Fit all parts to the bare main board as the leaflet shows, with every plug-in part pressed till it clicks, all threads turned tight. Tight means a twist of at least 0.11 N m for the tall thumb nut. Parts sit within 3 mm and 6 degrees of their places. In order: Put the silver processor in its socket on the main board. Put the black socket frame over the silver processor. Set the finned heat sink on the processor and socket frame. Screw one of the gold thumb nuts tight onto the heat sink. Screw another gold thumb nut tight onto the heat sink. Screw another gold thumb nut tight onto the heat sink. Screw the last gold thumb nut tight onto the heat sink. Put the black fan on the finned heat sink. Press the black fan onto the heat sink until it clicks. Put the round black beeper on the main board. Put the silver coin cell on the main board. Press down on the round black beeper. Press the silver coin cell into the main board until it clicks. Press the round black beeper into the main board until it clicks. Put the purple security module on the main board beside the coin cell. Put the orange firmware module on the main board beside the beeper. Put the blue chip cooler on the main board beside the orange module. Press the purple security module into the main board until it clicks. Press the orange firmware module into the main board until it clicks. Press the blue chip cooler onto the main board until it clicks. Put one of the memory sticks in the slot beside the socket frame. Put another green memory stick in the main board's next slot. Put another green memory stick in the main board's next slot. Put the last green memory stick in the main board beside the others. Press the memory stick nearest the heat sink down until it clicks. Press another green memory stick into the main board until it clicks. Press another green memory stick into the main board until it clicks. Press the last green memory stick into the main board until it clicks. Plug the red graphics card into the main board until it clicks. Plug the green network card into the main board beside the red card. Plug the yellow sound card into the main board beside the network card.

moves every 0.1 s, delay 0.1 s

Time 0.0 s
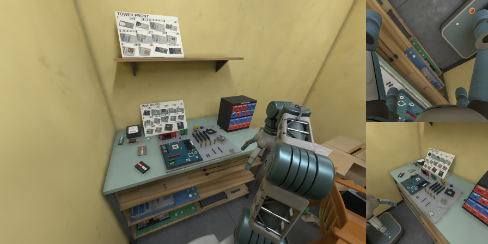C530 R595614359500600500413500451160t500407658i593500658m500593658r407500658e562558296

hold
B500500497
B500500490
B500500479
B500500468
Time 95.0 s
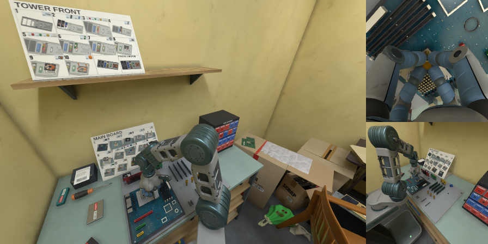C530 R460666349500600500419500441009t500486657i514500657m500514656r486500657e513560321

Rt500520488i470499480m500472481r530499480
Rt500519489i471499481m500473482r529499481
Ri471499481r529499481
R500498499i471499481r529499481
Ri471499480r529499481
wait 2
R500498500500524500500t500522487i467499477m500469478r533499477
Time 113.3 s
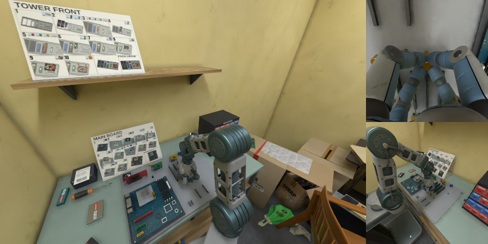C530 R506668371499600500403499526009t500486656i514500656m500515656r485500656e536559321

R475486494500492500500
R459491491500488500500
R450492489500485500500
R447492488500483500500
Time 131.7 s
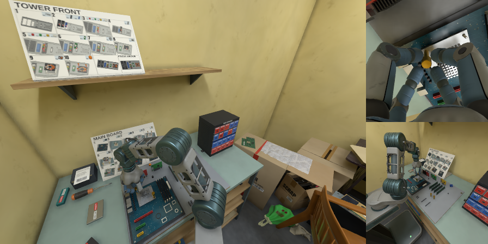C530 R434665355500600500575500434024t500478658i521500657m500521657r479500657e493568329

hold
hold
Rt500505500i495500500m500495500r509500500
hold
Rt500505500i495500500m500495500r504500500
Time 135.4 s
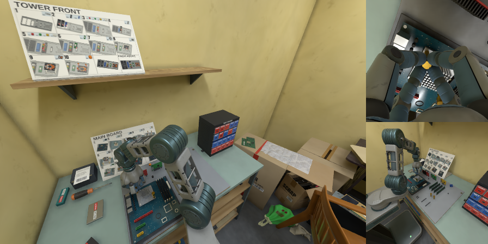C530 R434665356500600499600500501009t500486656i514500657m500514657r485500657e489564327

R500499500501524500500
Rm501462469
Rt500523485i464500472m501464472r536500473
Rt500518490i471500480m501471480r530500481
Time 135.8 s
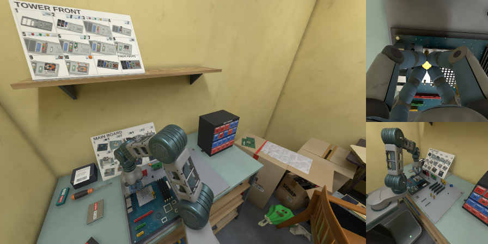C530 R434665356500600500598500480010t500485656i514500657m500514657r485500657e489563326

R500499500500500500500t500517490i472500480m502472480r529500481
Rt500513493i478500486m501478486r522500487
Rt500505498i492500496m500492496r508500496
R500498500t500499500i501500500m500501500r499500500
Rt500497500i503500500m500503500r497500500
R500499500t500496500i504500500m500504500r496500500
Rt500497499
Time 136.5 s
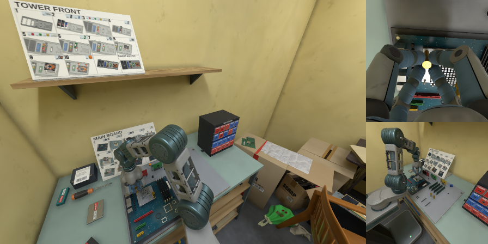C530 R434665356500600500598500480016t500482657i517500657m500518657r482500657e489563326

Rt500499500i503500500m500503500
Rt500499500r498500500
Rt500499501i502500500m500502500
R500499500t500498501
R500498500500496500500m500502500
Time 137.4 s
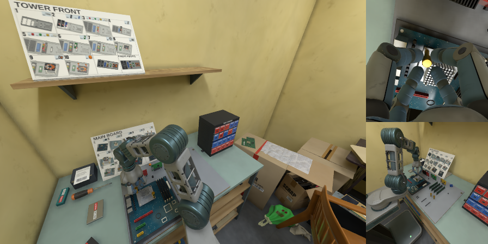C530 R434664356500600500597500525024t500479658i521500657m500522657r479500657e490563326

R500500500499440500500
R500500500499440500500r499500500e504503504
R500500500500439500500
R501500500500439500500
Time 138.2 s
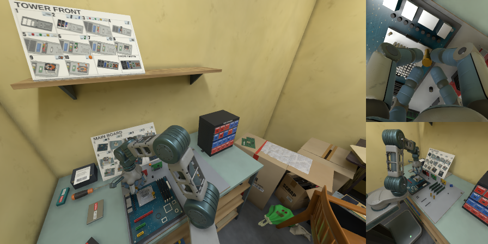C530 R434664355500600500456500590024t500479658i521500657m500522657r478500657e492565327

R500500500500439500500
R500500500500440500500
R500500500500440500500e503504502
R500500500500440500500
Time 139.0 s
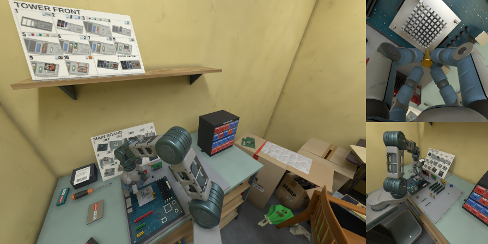C530 R434664356500600500421500439024t500479658i521500657m500522657r478500657e493567328

R500500500500440500500
R500500500501439500500
R500499500501439500500
R500500500500440500500
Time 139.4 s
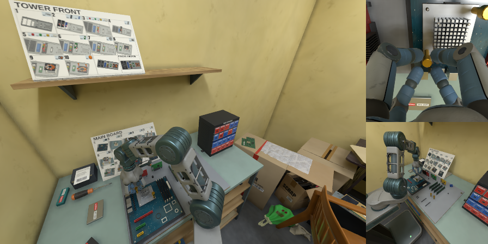C530 R434664356500600500487500401024t500479658i521500657m500522657r478500657e493567328

R500502500500440500500
R500504500500444500500e502505501
R500503500500464500500
R501501500500486500500
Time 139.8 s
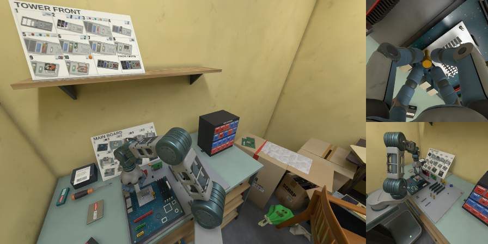C530 R434665356500600500567500425024t500479658i521500657m500522657r478500657e493568329

hold
hold
hold
R500500500
R500501500
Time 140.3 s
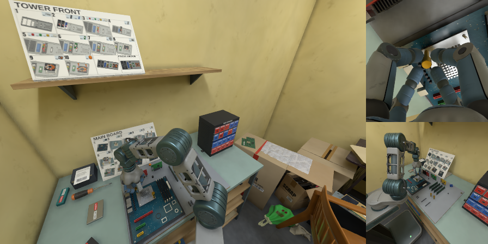C530 R434665356500600500575500434024t500479658i521500657m500522657r478500657e493568329

R500502500
hold
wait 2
Rt500505500i495500500m500490500r510500500
hold
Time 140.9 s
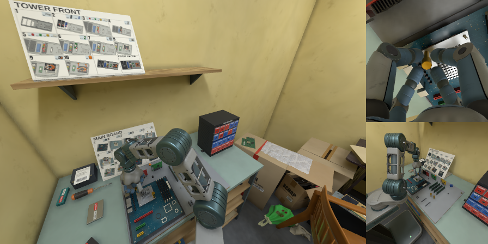C530 R434665356500600500575500434024t500479658i521500657m500522657r478500657e493569329

Rt500505500m500495500r505500500
Rt500505500i495500500m500500499r500500499
Rt500501500i499500500m500498499r502500499
Rt500511494i484500491m500481490r519500490
Rt500518488i473500482m500469481r532500481
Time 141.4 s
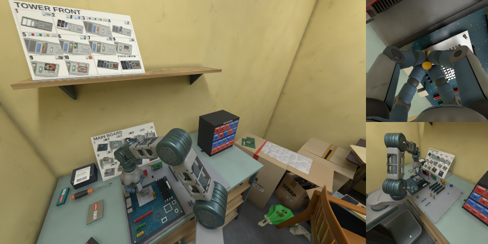C530 R434665356500600500575500434014t500484658i516500658m500517658r483500658e493569329

Rt500520487i471500480m500468479r533500479
R500499500500513500500
R500499500500537500500t500519489
R500499500500554500500t500520488i470500480m500468478r533500478
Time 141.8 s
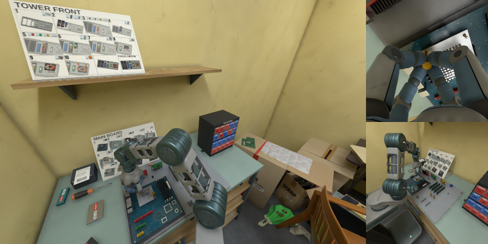C530 R434666355500600500565500424010t500485657i514500657m500514657r485500657e493568329

R500499500500560500500t500522486i467500476m500464474r536500474
R500499500500560500500t500525484i464500472m500461470r540500470
R500499500501560500500t500526482i462500470m500460468r541500467
R500499500501561500500
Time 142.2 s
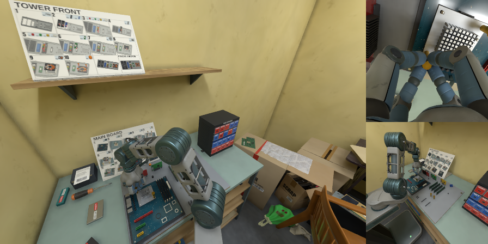C530 R434666355500600499485499401010t500486656i514500657m500514657r486500657e493567329

R500499500500561500500
R500499500500560500500e500501500
R500499500500560500500
R501499500500561500500
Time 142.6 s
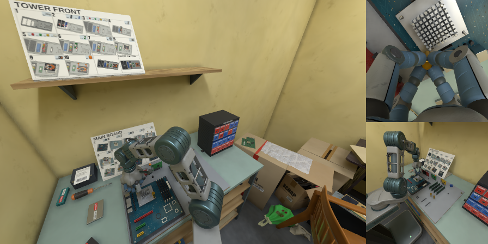C530 R434666355500600500420500440009t500486656i514500657m500514657r486500657e493567328

R500499500500561500500
R500499500500560500500
R501499500499560500500
R500499500499561500500
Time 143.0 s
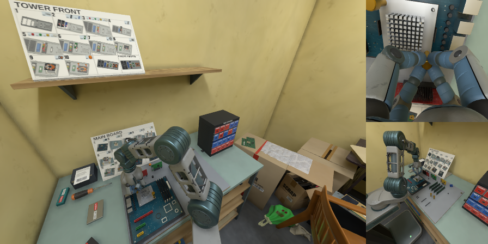C530 R434666355499600501406499535009t500486656i514500657m500514657r486500657e492566328

R500499500500561500500
R500499500500560500500
R500499500500560500500e500500500
R500499500500561500500
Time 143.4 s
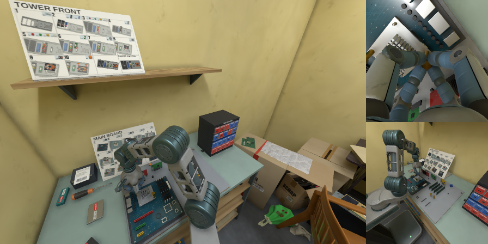C530 R434666356500600500468500595009t500486656i514500657m500514657r486500657e491565328

R501499500500561500500
R500499500499560500500
R500499500500560500500
R500499500500560500500
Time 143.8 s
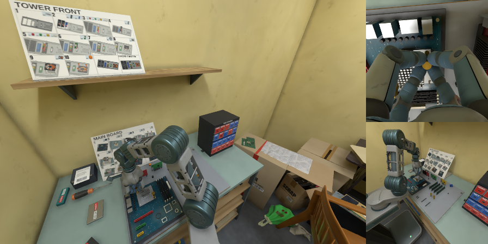C530 R434666355500600500553500585009t500486656i514500657m500514657r486500657e490565327

R500499500500561501500
R500499500500561501500t500525483i462501469m499460468r541501467
R500499500501561500500e500499499
R500499500500548500500t500523485i464501472m499462471r538501471
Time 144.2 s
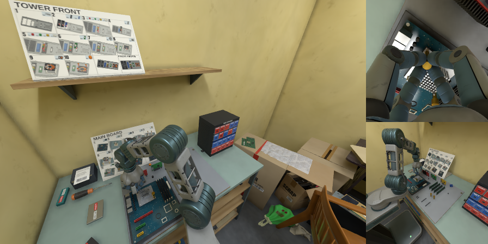C530 R434666355500600500599500512009t500486656i514500656m500514657r486500657e489564327

R500499500500524500500t500518489i471501480m499469479r532501479
Rt500519489i470501479m499468478r533501478
Rt500522486i467501475m499464474r536501473
Rt500524484i463501471m499461470r540501469
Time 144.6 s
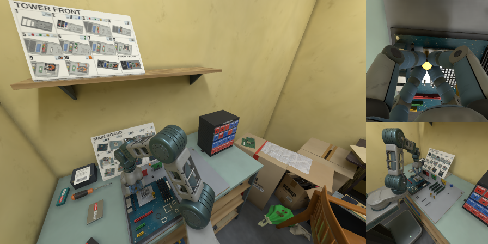C530 R434666355501600500598499481010t500485656i514500657m500514657r486500657e489564327

Rt500526483i462501469m499460468r541501467
Ri462501469m499460468r541501467
R500498500i462501469m499460468r541501467
Ri462501469m499460468r541501467
Ri462501469m499460468r541501467
Ri462501469m499460468r541501467
Ri462502469m499460468r541502467
Rt500520488i470501478m499468478r533501477
Rt500507497i489501494m499488494r512501494
Rt500499500i501500500m500501500r499500500
R500498500t500497500i503500500m500503500r497500500
Rt500496500i504500500m500505500r496500500
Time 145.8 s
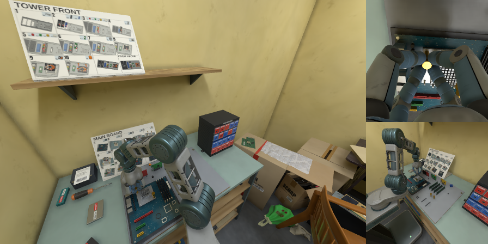C530 R434666356500600500598500481014t500483657i517500657m500516658r483500658e489564327

Rt500497499r497500499
hold
Rm500502500
R501500500
R501499500m500502500
R501498500500496500500
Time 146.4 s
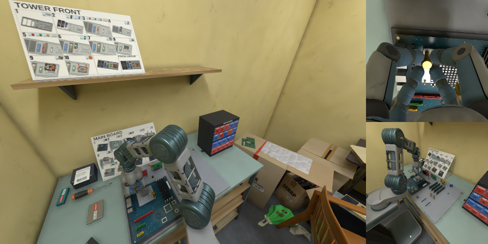C530 R434665356500600500598500481019t500480656i519500657m500519657r480500657e489564327

R500497500500476500500
R500498500500453500500
R500499500500442500500t500500501i501500500r498500500
R500499500500440500500t500499501m500501500
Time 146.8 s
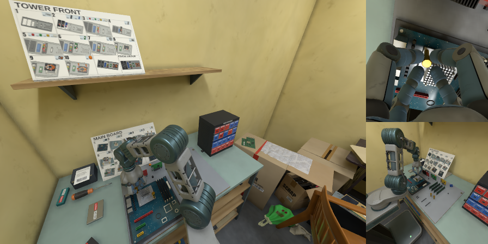C530 R434664356500600500597500526021t500480656i519500657m500520657r480500657e490564327

R500499500500439500500i502500500
R500500500500439500500
R500500500499440500500t500499500
R500500500499440500500
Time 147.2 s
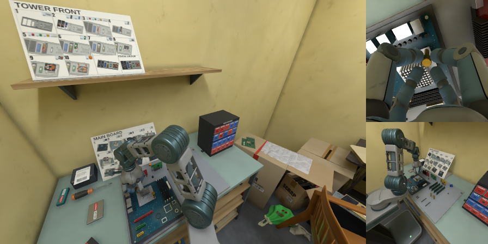C530 R434664356500600501551499586022t500480657i521500657m500521657r478500657e491564327

R500500500500440500500
R500500500500439500500e504504502
R500500500500439500500
R500500500500440500500
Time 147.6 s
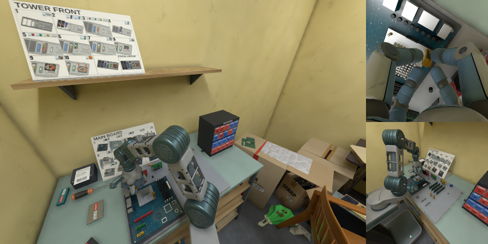C530 R434664356500600500455500589023t500479657i521500657m500521657r478500657e492566328

R500500500500440500500
R500500500500440500500
R500500500500439500500
R500500500500439500500
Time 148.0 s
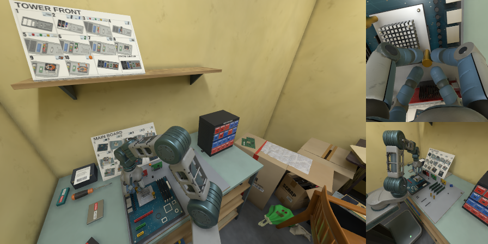C530 R434664356500600500403500522023t500479657i521500657m500521657r478500657e492566328

R500500500500440500500
R500500500500440500500
R500500500500439500500
R500500500500439500500
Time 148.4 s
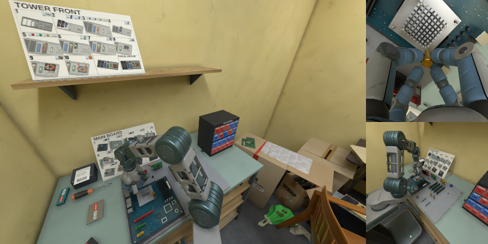C530 R434664356500600500421499438023t500479657i521500657m500521657r478500657e493567328

R500500500500440500500e502504501
R500500500501440500500
R500499500501440500500
R500500500500439500500
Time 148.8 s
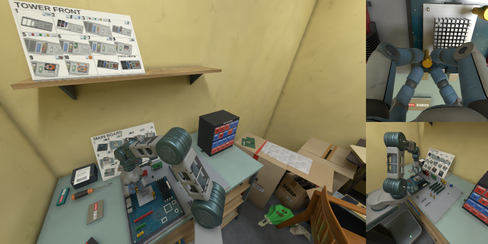C530 R434664356500600500498500400023t500479657i521500657m500521657r478500657e493568328

R500502500500439500500
R500504500500444500500
R500503499500464500500
hold
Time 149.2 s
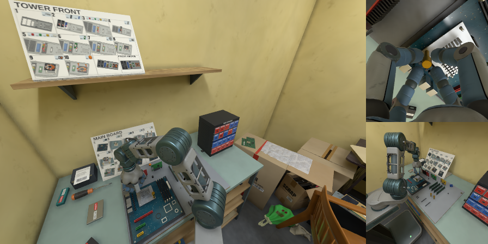C530 R434665356500600500572500431023t500479657i521500657m500521657r478500657e493568329

hold
hold
Rt500509500i490500500m500490500r510500500
Rt500506498i491500496m500490496r510500496
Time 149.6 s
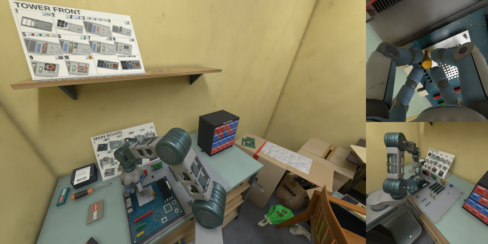C530 R434665355500600500575500434021t500480657i520500657m500520657r480500657e493568329

Rt500503500i497500500m500497500r503500500
Rt500503499i496500498m500496498r504500498
Rt500514494i480500490m500481490r520500490
Rt500523486i466500477m500466477r534500477
Rt500527482i461500470m500462470r539500470
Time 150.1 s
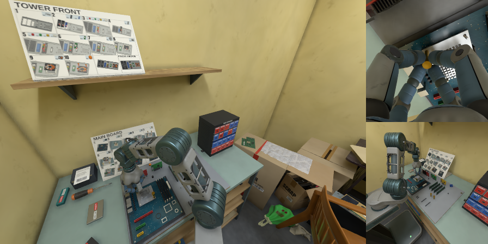C530 R434665355500600500575500434012t500484657i516500656m500515656r485500657e493568329

Rt500526482
R500499500500513500500i463500471m500463471r537500471
R500499500500536500500
R500499500500553500500t500525483
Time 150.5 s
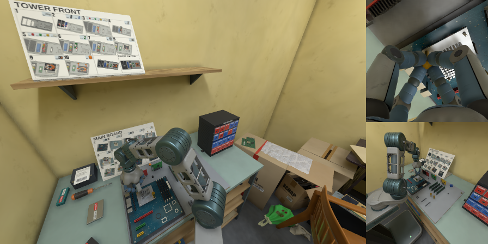C530 R434666355500600500558500418009t500486656i514500656m500514656r486500656e493568329

R500499500500558500500e502501500
R500499500500559500500
R500499500500560500500
R500499500500560500500
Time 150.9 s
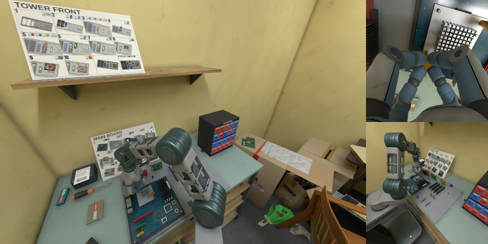C530 R434666355500600500476500403009t500486656i514500656m500514656r486500656e493568329

R500499500500560500500
R500499500500547500500
R500499500500523499500
R500499500500506500500
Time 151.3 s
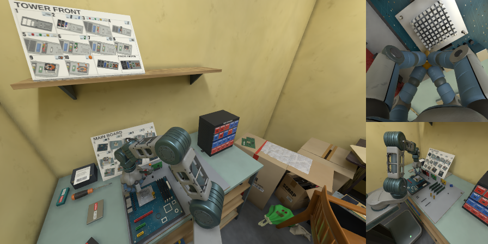C530 R434666355500600500423500437009t500486656i514500656m500514656r486500656e492567328

hold
hold
R500499500500524500500
R500499500500548500500
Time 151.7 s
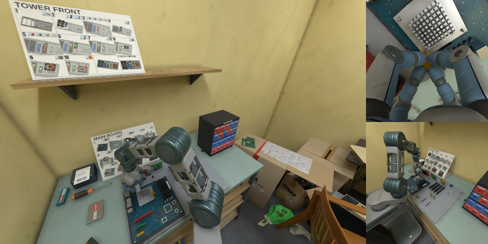C530 R434666355499600500415500448009t500486656i514500656m500514656r486500656e492567328

R500499500500558500500
R500499500500559500500
R500499500500560500500e500501500
R500499500500560500500
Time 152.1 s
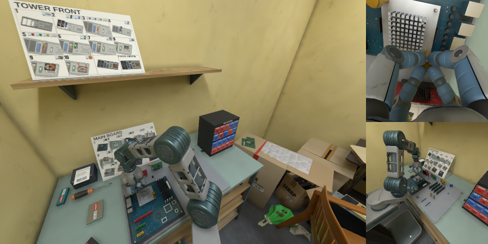C530 R434666355500600500405500531009t500486656i514500656m500514656r486500656e492566328

R500499500500560500500
R500499500500556500500
R500499500500535500500
R500499500500513500500
